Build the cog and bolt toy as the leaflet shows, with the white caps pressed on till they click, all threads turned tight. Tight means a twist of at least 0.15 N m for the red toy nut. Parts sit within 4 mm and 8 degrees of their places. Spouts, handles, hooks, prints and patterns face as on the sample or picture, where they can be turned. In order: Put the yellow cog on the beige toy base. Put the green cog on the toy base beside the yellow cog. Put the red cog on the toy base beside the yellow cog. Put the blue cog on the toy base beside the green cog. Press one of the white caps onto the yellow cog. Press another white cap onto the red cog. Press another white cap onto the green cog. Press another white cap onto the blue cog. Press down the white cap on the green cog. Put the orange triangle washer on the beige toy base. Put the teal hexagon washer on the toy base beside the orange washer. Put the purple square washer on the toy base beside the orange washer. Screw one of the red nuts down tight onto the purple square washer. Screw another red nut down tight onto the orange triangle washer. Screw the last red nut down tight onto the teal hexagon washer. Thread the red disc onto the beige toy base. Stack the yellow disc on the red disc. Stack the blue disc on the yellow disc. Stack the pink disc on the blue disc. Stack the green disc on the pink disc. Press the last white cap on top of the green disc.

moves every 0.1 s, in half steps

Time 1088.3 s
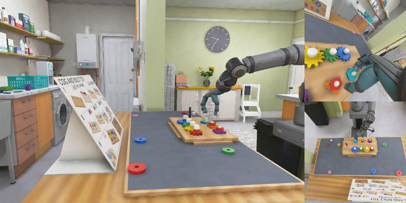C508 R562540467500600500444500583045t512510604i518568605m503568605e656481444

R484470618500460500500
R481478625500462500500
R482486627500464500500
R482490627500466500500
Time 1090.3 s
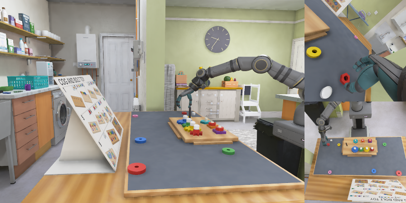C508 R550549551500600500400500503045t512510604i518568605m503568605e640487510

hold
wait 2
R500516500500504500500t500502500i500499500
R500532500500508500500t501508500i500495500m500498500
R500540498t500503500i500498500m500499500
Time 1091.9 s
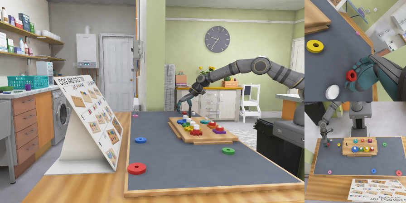C508 R550557550500600500400500507037t513514604i518564605m503564605e639489510

Rt500505500i500495500m500496500
Rt500504500i500496500m500496500
Rt500503500i500496500m500496500
Rt500503500i500496500m500496500
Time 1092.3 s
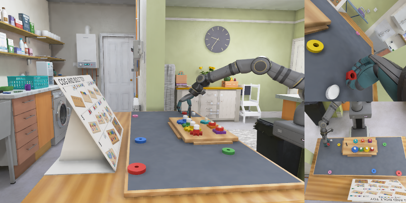C508 R550558550500600500400500507028t513519604i518559605m503559605e639489510

Rt500504500i500496500m500496500
Rt500499500i500498500m500496500
Rt500504499i500497499m500499499
R500496500t501515496i500491497m500497498
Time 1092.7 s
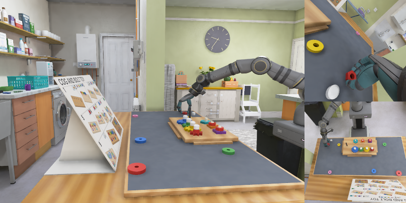C508 R550558550500600500400500507026t513518604i518557605m503557605e639489510

R502478498500496500500t502526492i499486496m500494498
R502454489500488500500t502527491i499485495m500493498
R506432464500476500500i499484494m500492497
R510422436500468500500i500482494m501490497
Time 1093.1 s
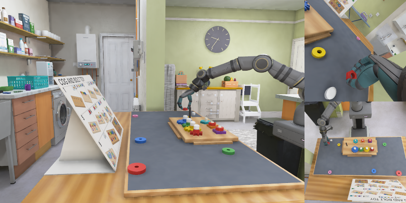C508 R550549547500600500400500498023t513521604i517557605m503557605e641486510

R516428408500462500500
R519442391500460500500
R520458381500462500500
R519470375500462498500
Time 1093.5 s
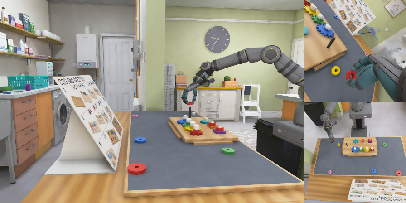C508 R554539527499600501404500474023t512521604i519556605m504557605e646476504

R520480372498464498500
R520486372498464498500
R520492372500464500500
R521498374500464500500t504526491i498484495
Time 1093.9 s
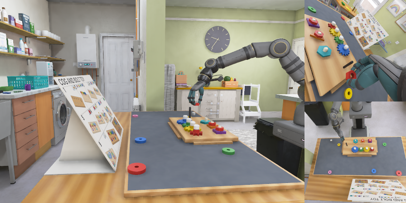C508 R557537504500600501412500452023t512521604i519556605m504557605e651470498

R521506374500462500500
R519514377500460498500
R518524389500460498500
R514530407498462498500
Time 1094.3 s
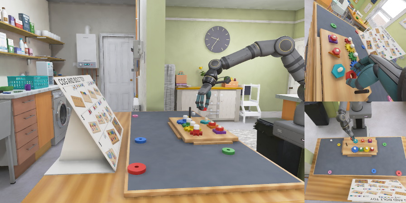C508 R561540482500600501426501432023t513521604i518556605m504557605e652468493

R511530440498470500500
R505524468498478500500
R502514489500488500500
R500508498500494500500
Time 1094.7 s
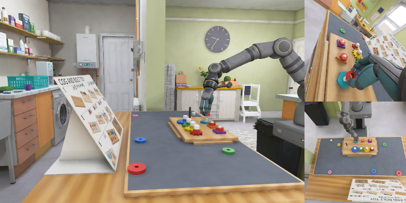C508 R562544476500600500436500423023t513521604i518556605m504557605e650470493

hold
hold
hold
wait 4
R498506500
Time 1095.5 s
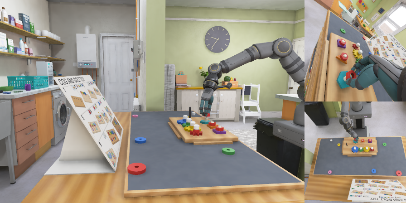C508 R562544476500600500436500423023t513521604i518556605m504557605e650470493

R496512501500502500500
R496518501
R498516500500504500500
R500510500500520500500
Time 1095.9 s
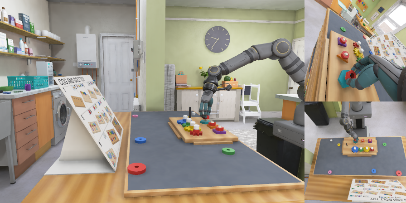C508 R562547476500600500435500424023t514521604i518556605m504556605e649471494

R498504500500544500500
R498504500500572500500
R498504502500592500500
R498504502500602500500
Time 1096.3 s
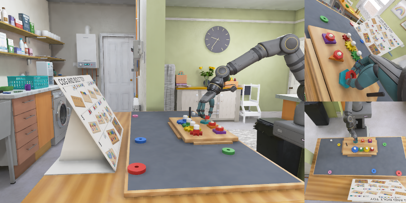C508 R562547476500600500408500461023t514521604i518556605m504556605e654466488

R498506502500604498500
R498506502500604500500e517506377
R499506504500604500500
R498504502502592502500
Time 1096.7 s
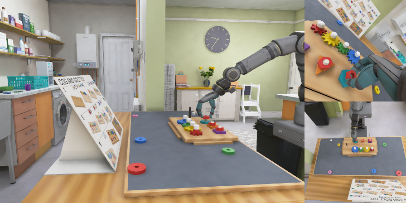C508 R561547476501600499403501524023t514521604i518556605m504556605e657466469

R498502502502576502500
R498502502502550502500
hold
hold
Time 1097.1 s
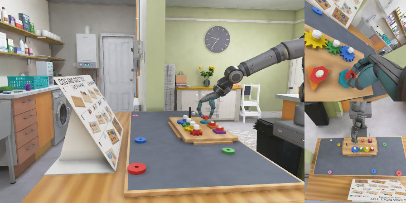C508 R561547476499600500413500550023t514521604i518556605m504556605e658472455

hold
R507502505t501523492i499486495m500494497
R519502510500498498500t500510498i499494498m500497499
R539502520t500499500i499500500m500499500
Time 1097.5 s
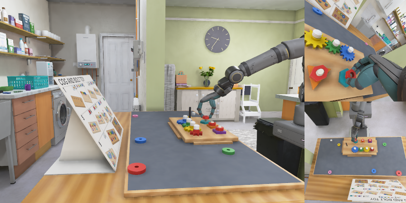C508 R563547477500600500413500549023t515523604i518559606m504557605e659471455

R559502526502496498500t499497500i500499500m500499500
R565500506t499495500i500497499m500503500
R556502475500496500500t500495500i501498499m500504500
R532502452500496500500t500494500i500503499m500506500
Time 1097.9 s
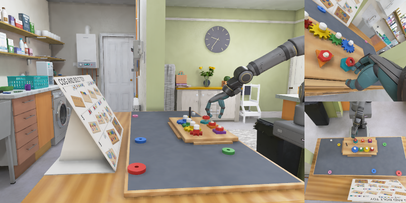C508 R573548477499600500412500548028t514518604i518559605m504559605e666466457

R509502441500496500500t499491500i500509500m500510500
R486500438500496498500t499488500i500514500m500514500
R471500443500496498500i500511500m500510500
R459502462t499494500m500507500
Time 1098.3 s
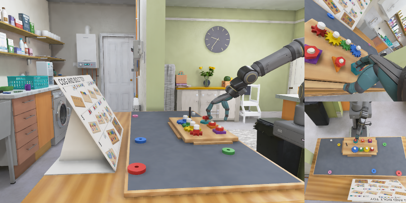C508 R571548466500600500411500545052t513507604i518572605m504570604e668468452

R452504486500496500500m500506501
R457502518500496500500
R469500544m500501500
R491500559498496500500m500499500
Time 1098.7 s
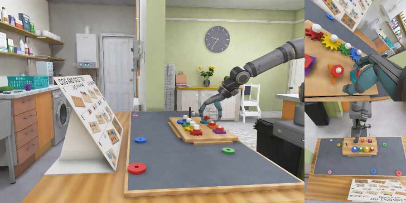C508 R564548469500600501410500544056t513505604i518573605m504574605e661471453

R511500565498496500500t500501500
R532500558500496500500
R544500548500496500500m499498500
R550502523500496500500
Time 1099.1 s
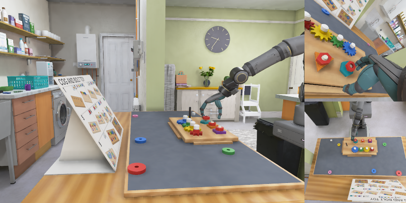C508 R569548479500600500409500541056t513505604i518576605m503573605e663467459

R549502497500496500500i499497501
R537500471i499496501
R520500452500496500500
R497500441
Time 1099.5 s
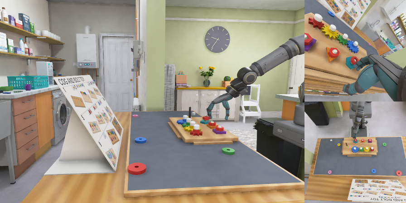C508 R575549473500600500408500539054t513506604i517572606m503573605e669464459

R479502441500496500500
R463502453500496500500i501501500
R452502470500496500500m501503500
R451502499500496498500
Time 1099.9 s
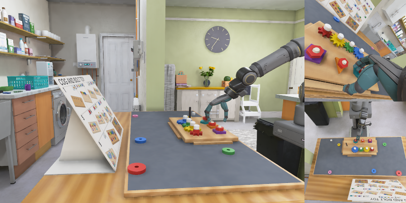C508 R569549465500600501407500537054t513506604i518572606m503572605e666467455

R456502522m501503500
R474500547498496500500m500501500
R493500559
R515500564500496500500
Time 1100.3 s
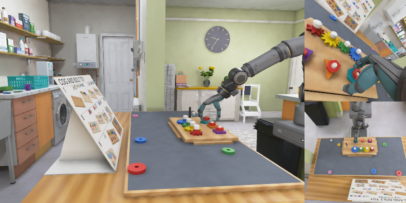C508 R565549473500600500406500535055t513506604i518572606m504575605e661468459

R530500561500496500500m499498500
R544502541500496500500
R550500520500496500500m500499500
R545500490500496500500
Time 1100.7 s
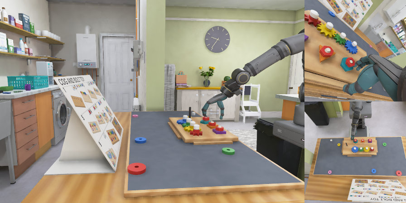C508 R572549480500600500405500533055t513506604i518574606m503573605e665464464

R534500468500496500500i499497499
R515502449
R497502439500496500500
R477502442
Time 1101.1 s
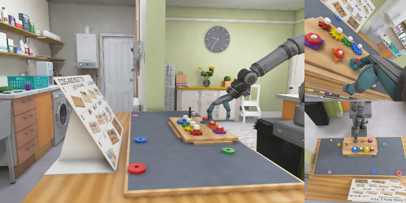C508 R575549471500600500405500531053t513506604i517571605m503571605e669463461

R463500453500496500500i501501500
R452502476500496498500
R449502501500496498500i501501501m500504501
R462502533500496500500
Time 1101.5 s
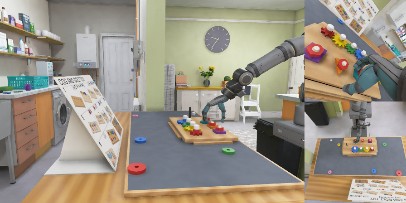C508 R567550467500600500404500528055t513506604i518573605m503574606e663467459

R477500552498496500500m500501500
R479496554498496500500m500499500
R476492546500496500500
R479492527
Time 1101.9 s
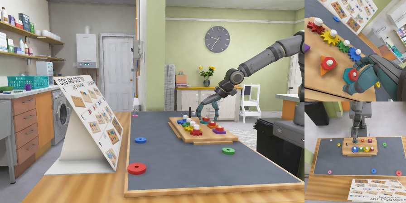C508 R563549475500600500403500526055t513506604i518573606m503573606e659467464

hold
hold
hold
R509502504
R521502510
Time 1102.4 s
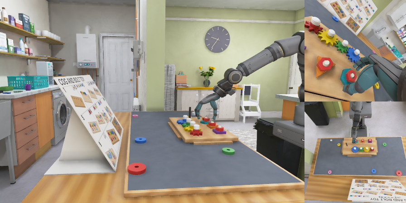C508 R562549476500600500403500526055t513506604i518573606m503573606e658467465

R539502520
R551502527
R552502521
R543502507
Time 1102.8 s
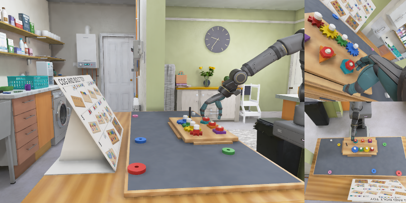C508 R570550480500600500403500526056t513506604i518575605m503573606e663463468

R531500485
R524500470
R513500458i500498499
R501502451
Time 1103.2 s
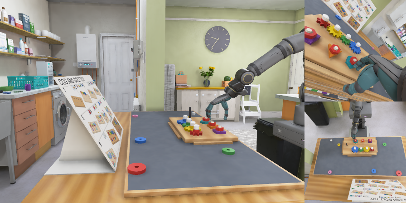C508 R575550476500600500403500526054t513506604i517571605m503573606e668462466

R487502450
R475500454i500502500e488518466
R466502467m501503500e479520472
R461504482m501505500
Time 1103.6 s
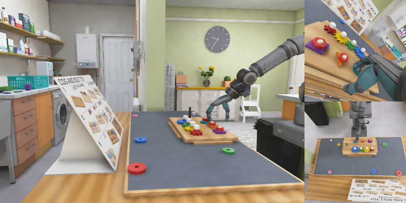C508 R572550467500600501403500526053t513506604i518572605m503570605e666465460

R459502499
R460500513m500504500
R466500532
R476500546m499500500
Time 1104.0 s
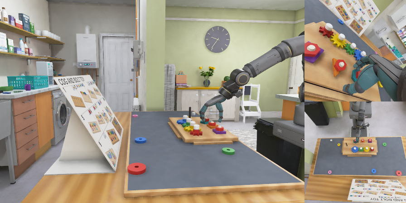C508 R564550470500600501403500526055t513506604i517573605m504575605e659467462

R480498550m500499500
R482496539m500498500
R487496523
hold
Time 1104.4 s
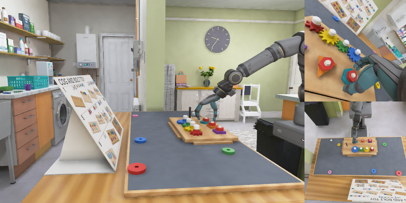C508 R562550476500600500403500526055t513506604i517573605m504573605e657468464

hold
hold
R498498500t500504500i500496500m500497500
Ri500497500m500499500
R500494500t500513499i500492500m500496499
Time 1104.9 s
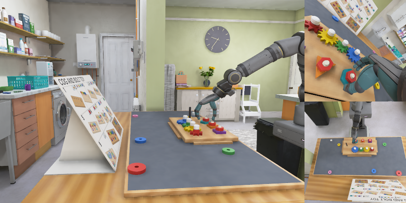C508 R561550476500600500403500526050t513508604i517570605m504572605e657468464

R500492502500494500500t500502500i500498500m500497500
R500496502498466500500t500509500i500494500m500496500
R501500504500436498500t500496500i500501500m500499500
R501498504500412500500t500497500
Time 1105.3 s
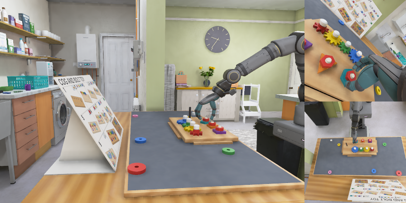C508 R562550476501600500400501508039t513515604i517565605m504568605e657466472

R500494502500402500500
R498492502498400502500
R498494500497402503500
R498496500497430503500
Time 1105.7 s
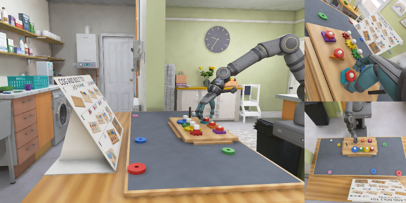C508 R562549476501600501413501450044t513511604i517567605m504569605e653467490

hold
R500498500498490500500
hold
hold
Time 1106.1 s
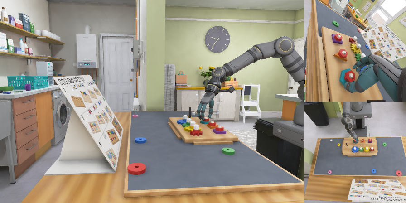C508 R562549476500600500422500437044t513511604i517567605m504569605e651468493

R500506502t500502500i500498500m500498500
R500510502t500505500i500495500m500496500
Rm500496500
R500504502t500505500i500495500m500496500
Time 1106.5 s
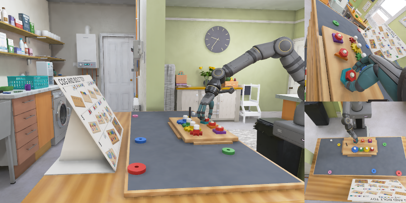C508 R562550477500600500422500437037t513515604i517564605m504565605e651469494

Ri500496500m500496500
Rt500503500i500496500m500496500
Rt500503500i500496500m500496500
Rt500503500i500501500m500496500
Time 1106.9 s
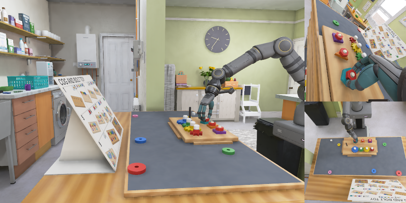C508 R562550477500600500422500437028t513519604i517560605m504560605e651469494

Rt500503500m500496500
R500500500500506500500t500503500m500501500
R500500500500534500500t500504500
R500500500502568498500t500502500i500498500m500499500
R502500500502590498500t501508498i500494499m500496499
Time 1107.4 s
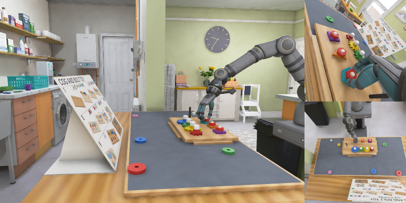C508 R562550477501600500412501453027t513521604i517561605m504560605e653467490

R502500500500598500500t501514496i500490498m500494499
R500500500500598502500t502518494i500488497m500493498
R500498500500596502500t502521493i500486496m500493498e517516365
R498496500500590502500t503522492i499484496m500493498
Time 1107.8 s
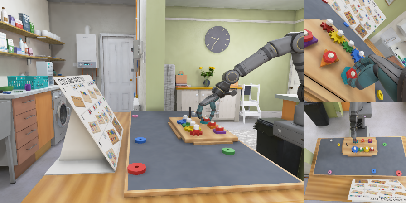C508 R562551477501600499401501511022t512524604i518559605m503557605e657466472

R498496500502582502500
R498496500502576502500t504524491i499482495m500492498
R498496500502574502500
R498496500502572502500
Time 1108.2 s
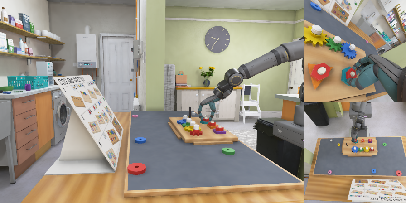C508 R562551477500600499418501557020t511523604i519558605m503555605e657474452

R498496500502572500500
R498496500500572500500
R498496502500570500500t508525490
R500498502500550500500
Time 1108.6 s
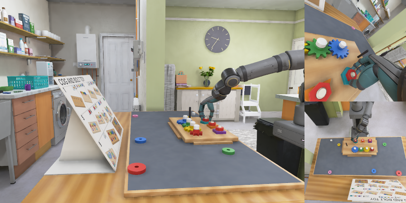C508 R562550476500600500450500587020t506524603i520557605m503556605e653485444

R501498504500526500500t513525491i497485495m501492497
hold
Rt516525491
R500496502500502500500t517525491
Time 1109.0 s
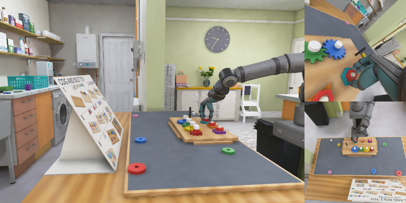C508 R562551476500600500460500592020t504524603i520557605m504556605e651488443

Rt518525490
hold
Rt518526490i497484495
hold
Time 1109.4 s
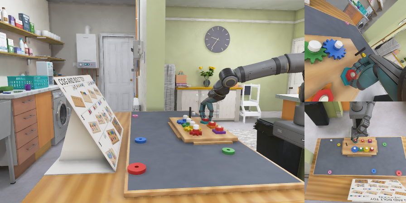C508 R562550476500600500460500592020t506524604i520557605m504556605e652488443

Rt511515496i498491497m500496498
R500496502t501501500i500499500m500499500
Rt500499500i500501500m500501500
R500496502t500499500i500501500m500502500
R500490502500500500500t501499500i500502500m500502500
